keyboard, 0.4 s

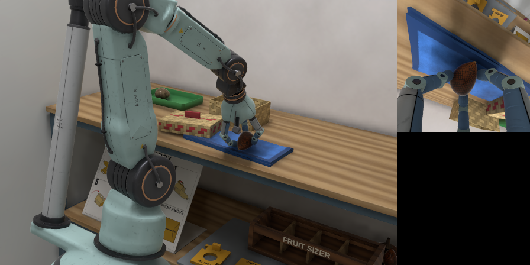R 147 494 1325, 26 88 39, -80 -2 60, 44, tips 0 -28 146, 27 16 146, -26 15 146. Base. Camera 536, 1 34 94, 100 -4 0

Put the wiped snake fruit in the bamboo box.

> d9 s1 k12 e3 l6 x15
